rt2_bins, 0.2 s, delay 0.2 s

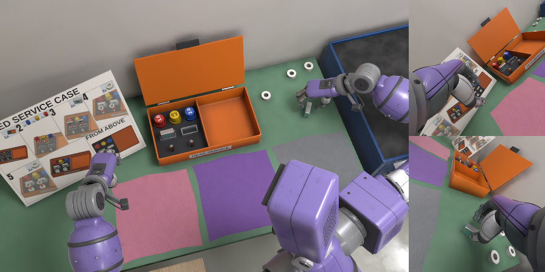R 430 -376 58, 7 5 -100, 80 59 9, 32, tips 15 23 124, 24 70 125, 6 70 125, -10 40 65. L 590 258 203, 13 -11 -98, -75 64 -17, 37, tips 15 -20 124, 21 -73 126, 4 -73 125, -12 -73 121. Base. Camera 114 297 1300, 33 -25 -91, -64 -77 -3

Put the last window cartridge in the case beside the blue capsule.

0 128 128 122 128 128 128 170 128 128 128 128 128 128 128 128 128 128 128 128 128 128 128 128 128 128 156 128 128 128 128 128 128 128 128 128 128 128 128 128 128 128
